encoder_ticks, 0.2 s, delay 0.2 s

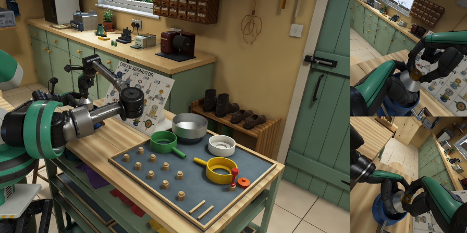R joints 111 62 -83 104 90 -68 14, 557 -201 165, -1 0 -100, 87 50 -1, 21, tips 15 28 124, 23 64 125, 6 64 124, -10 40 59, -21 40 53. L joints 59 7 -54 98 22 -52 97, 556 -202 117, 8 -89 -45, -100 -9 1, 62, tips 16 -9 124, 25 -86 126, 6 -88 126, -11 -43 56, -22 -42 51. Torso joints 192. Base. Camera -788 -567 738, 89 -6 -45, -4 -100 5
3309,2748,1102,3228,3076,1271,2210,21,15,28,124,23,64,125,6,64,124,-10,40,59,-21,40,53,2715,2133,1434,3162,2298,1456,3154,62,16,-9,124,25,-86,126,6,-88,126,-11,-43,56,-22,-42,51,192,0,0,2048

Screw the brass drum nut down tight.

3386,2634,1019,3271,2819,1000,2935,7,17,40,121,23,59,123,6,59,123,-10,41,57,-21,41,52,2713,2133,1433,3160,2297,1457,3155,47,15,-34,120,24,-74,125,6,-74,125,-10,-43,56,-22,-42,51,193,0,0,2048
